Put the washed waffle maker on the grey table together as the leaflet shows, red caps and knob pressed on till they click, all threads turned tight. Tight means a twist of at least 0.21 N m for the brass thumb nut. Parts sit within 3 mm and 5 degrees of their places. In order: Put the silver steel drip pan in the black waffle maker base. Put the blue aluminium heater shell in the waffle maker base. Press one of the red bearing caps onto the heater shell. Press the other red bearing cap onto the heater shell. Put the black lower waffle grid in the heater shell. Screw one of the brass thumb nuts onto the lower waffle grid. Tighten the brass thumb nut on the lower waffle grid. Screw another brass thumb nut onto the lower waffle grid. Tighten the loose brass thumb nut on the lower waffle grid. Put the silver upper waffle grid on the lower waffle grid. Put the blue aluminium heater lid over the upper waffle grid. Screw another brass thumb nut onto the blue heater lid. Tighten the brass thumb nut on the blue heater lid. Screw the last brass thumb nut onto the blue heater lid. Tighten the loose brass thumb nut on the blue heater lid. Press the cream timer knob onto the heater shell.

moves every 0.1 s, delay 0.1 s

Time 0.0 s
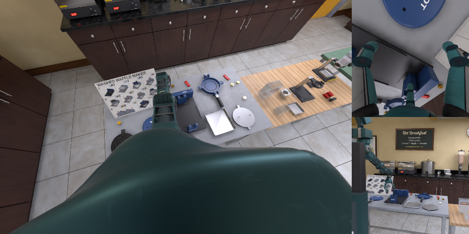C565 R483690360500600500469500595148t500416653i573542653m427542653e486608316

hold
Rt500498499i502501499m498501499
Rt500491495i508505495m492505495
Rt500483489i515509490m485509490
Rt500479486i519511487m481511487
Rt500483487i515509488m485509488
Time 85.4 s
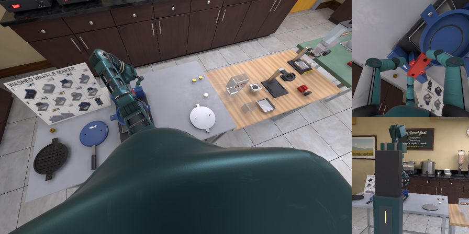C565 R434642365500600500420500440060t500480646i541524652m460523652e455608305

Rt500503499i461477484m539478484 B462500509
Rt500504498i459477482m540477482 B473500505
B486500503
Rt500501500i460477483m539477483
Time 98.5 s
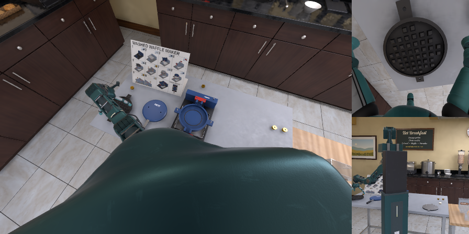C565 R394671356498600505536506407148t500392635i595555637m405555637e449616291

R500500500
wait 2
R501507502
R503515503501499500500
R505521504
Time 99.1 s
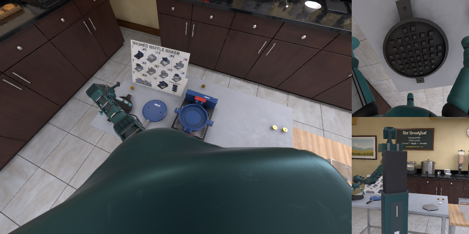C565 R394673356498600505536506407148t500392635i595555637m405555637e449616291

R505522503
R502519502
R501516501
R500512500
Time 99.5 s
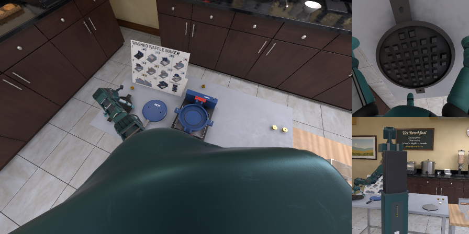C565 R395682357498600506537506407148t500392635i595555637m405555637e450616292

R500509500
R500505500
R500502500
hold
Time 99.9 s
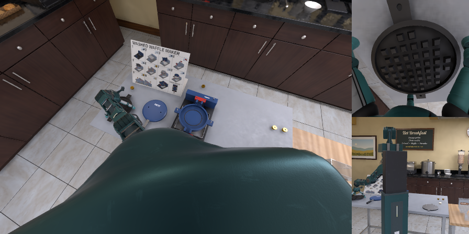C565 R396685358498600506537506407148t500392635i595555637m405555637e449615292

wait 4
Rt500505505i494497503m506496503
Rt500511509i489494507m511494507
Rt500512509i489494508m511494507
Rt500512508i496498503m510494508
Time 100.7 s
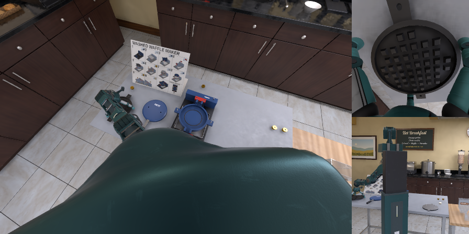C565 R396685357498600506537506407148t500399642i589551641m411551641e449615292

Rt500509506i501501499m499501499
Rt500507505i502501498
Rt500507505
Rt500507504m498501498
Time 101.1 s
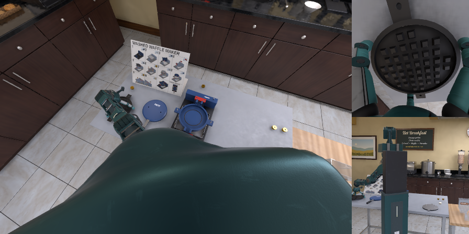C565 R396685357498600506537506407148t500410649i590552640m411551641e449615292

Rt500502501i499500501m500500499
Rt500508501i483490509m516491509
Rt500523504i465480514m534480514
Rt500536505i451472514m548472513
hold
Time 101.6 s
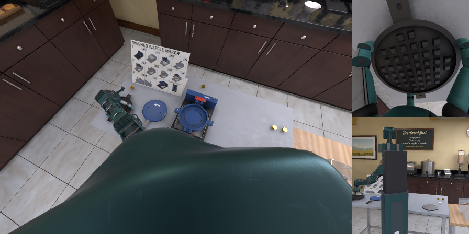C565 R395685358498600506537506407148t500414650i587550641m414550642e449615293

Rt500535505
Rm545474512
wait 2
R500492500
R500482500
R499467501501500500500t500536505i454472512m543475511
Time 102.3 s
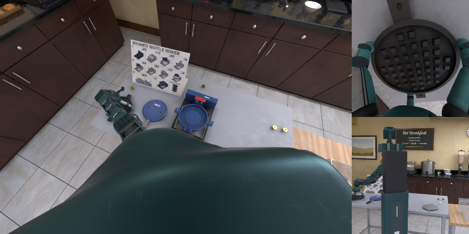C565 R396685357498600505537505407148t500414650i587550642m415549643e450615292

R499460500
R502468499t500528500i461477502m543475502
R500475500t500474497i524514499m478513499
R500486500t500469497
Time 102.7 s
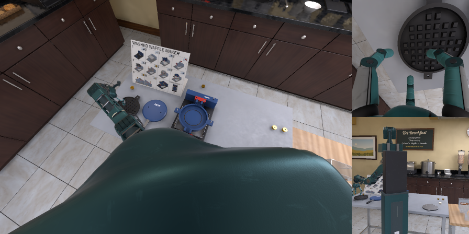C565 R395670358498600506537507407077t500451655i539523654m460523654e450616291

Rt500469497
hold
Rt500497499 B500500500
hold
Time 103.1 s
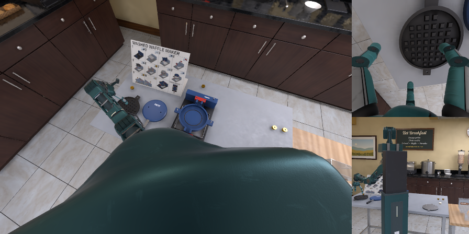C565 R395667357498600506537506407141t500421653i568539653m432539653e450616291

hold
R505500499499507500500
R510501498498516500500t500494499i505503499m495503499
R516503496497525501500t500489496i510506495m490506495
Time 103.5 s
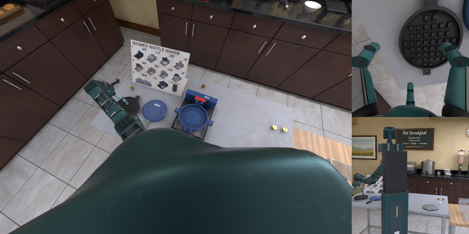C565 R396667357498600506534506406143t500420652i569540653m431540653e450616291

R519503495496531502500t500484493i514508492m486508492
R522504496496534502500t500483489i516509489m484509489
R521503496497533502500t500482487i517510488m483510488
R516504496497526501500t500488490
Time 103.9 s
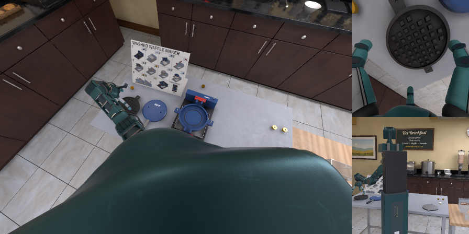C565 R404668356497600501492501400148t500404646i582547646m418547646e451617291

R510503498498518501500t500493494
R505502499499509500500
hold
hold
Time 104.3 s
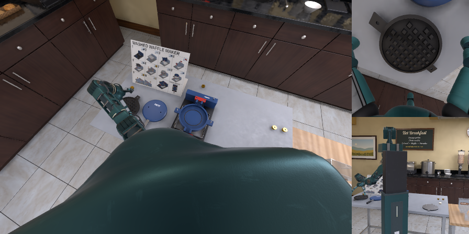C565 R409669355495600500464498407148t500392636i594554638m406554638e451617291

hold
hold
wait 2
R500507500
R500516500
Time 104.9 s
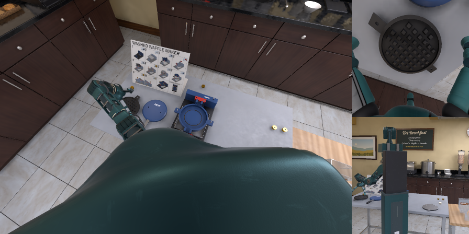C565 R409669354496600500464498407148t500391635i594554637m406554637e451617291

R500523500
R500525500
R500522500
R500517500
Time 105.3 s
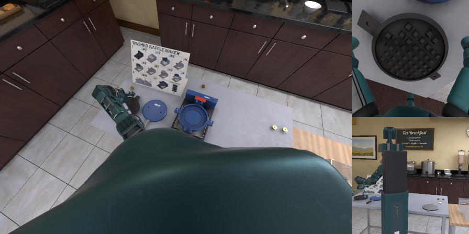C565 R409679354496600499464498407148t500391635i594554637m406554637e451617291

R500512500
R500509500
R500505500
R500502500
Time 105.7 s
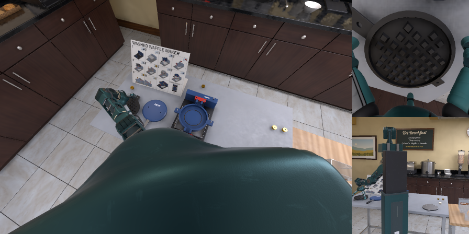C565 R409684354496600499464498407148t500391635i594554637m406554637e451616292

hold
hold
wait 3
Rt500507506i495497503m505497503
hold
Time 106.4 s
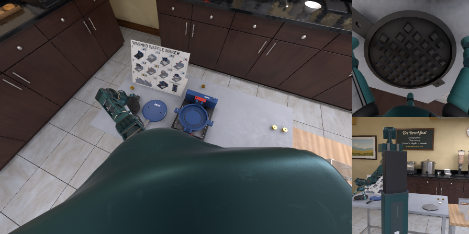C565 R409684354496600499464498407148t500391635i594554637m406554638e451616292

Rt500506505i495497503m505497503
Rt500505504i495497503m504497503
Rt500505503i496498503m504498503
Rt500504503i496498503m504498503
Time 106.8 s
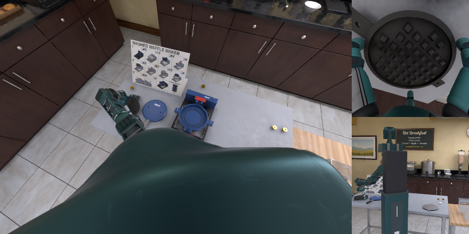C565 R409684354496600499464498407148t500400642i588551641m412551641e451616292

Rt500499499i496498503m505497504
Ri500500499m505497504
Rm505497504
Ri501500499m504498503
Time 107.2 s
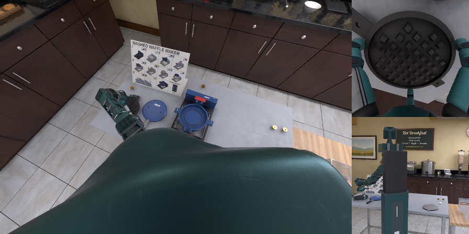C565 R409684354496600499464498407148t500399642i587550642m417548645e451616292

Ri501501499m504498503
Rm504498503
Rm504498503
Rt500506504i493496505m509495504
Rt500520508i475486511m528484508
Rt500534511i457475513m548472507
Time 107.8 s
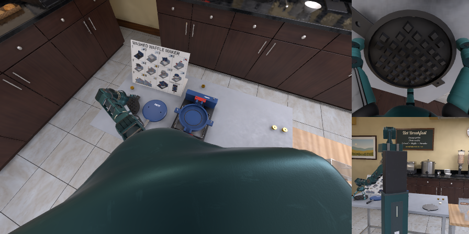C565 R409684354495600500464498407148t500400642i587550641m421545649e451616292

Rt500537510i452472511m553469504
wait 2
R501500499m553470504
R501498499
R501497500
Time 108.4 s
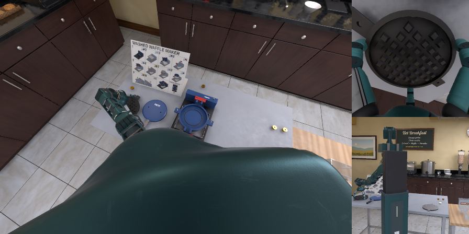C565 R409684354496600500464498407148t500403644i585549643m424544650e451616292

R500495500
R500493500
R499492501
R499493501
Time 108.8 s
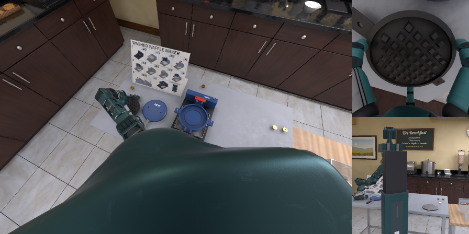C565 R409683354496600499464498407148t500404645i585549642m424544650e451617291

Ri452473511m554470504
Rt500540508i446469508m545474495
Rt500540499i449471489m536479480
Rt500546494m524486482
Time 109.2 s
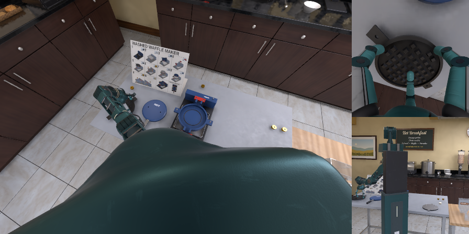C565 R408679356495600500464498407094t500430653i556532653m474515654e450617293

Rm511494490
Rt500519493i478487492m496502503
Rt500530486i477487485m516491492
Rt500526489i481489488m518489490
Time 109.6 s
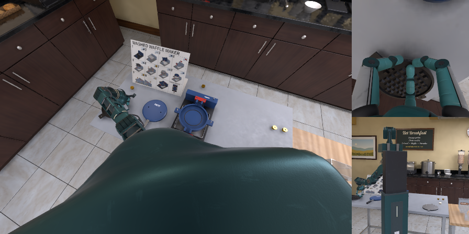C565 R409681354496600499464498407012t500474647i511506643m495503640e451616291

Rt500520492i484491489m519489488
Rt500513495i480488486m523487483
Rt500515494i478487484m525486482
Rt500491509i511506509m488507510
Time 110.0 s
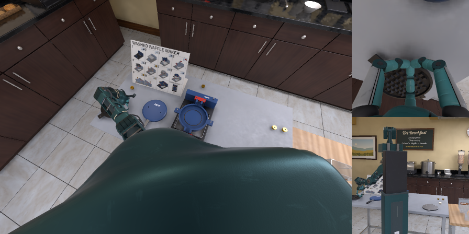C565 R408681355496600500464498407000t500491643i507504644m497502643e451617292

Rt500496508i509505508m491505509
Rt500499507i507504506m493504507
R501504500t500502504i501501502m496502504
R501495500t500502503i498499501m499501503
